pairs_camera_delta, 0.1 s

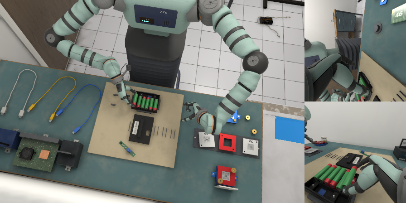R -93 -11 1231, 66 43 62, -18 89 -43, 39, tips 12 4 105, 13 73 106, 5 37 53. L 154 50 1167, -68 21 70, -17 89 -43, 50, tips 12 3 105, 12 -82 105, 6 -37 62. Base. Camera 1200, 2 -37 -93

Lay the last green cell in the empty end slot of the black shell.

R: position x=+0 y=+4 z=+9 grip=-15 thumb thumb_x=+1 thumb_y=+18 thumb_z=-1 index index_x=+1 index_y=-17 index_z=-1 middle middle_x=+0 middle_y=+0 middle_z=+1 | L: position x=+0 y=+0 z=+0 grip=+1 thumb thumb_x=+0 thumb_y=+0 thumb_z=+0 index index_x=+0 index_y=+0 index_z=+0 middle middle_x=+0 middle_y=+0 middle_z=+0 | base forward=+0 left=+0 turn_left=+0.0
